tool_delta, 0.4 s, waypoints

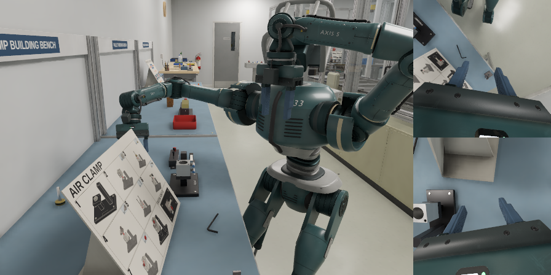R -253 383 978, 10 93 -37, -96 0 -26, 70. L 181 166 754, 0 100 0, 68 0 -73, 56. Base. Camera 517, 0 30 95, 100 0 0

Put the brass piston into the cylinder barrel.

R499606507459522575500 L500500500 B500501499
